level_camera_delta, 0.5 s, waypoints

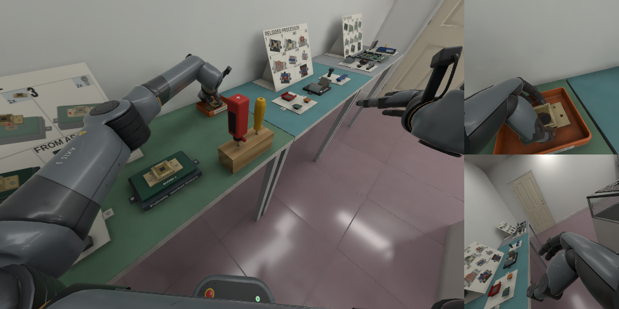R 368 191 367, -19 44 88, 98 -1 21, 64, tips 17 6 124, 27 87 125, 6 87 124, -16 87 121. L -84 380 709, 31 90 31, 76 -4 -65, 30, tips 18 -12 124, 26 -72 125, 6 -45 64, -14 -43 57. Base. Camera 401, 0 73 69, 100 0 0

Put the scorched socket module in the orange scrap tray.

R500500500500501500501t500500500i500500500m500500500r500500500 L500502500499500500485t500495499i500505499m500500500r500500500 B500500500
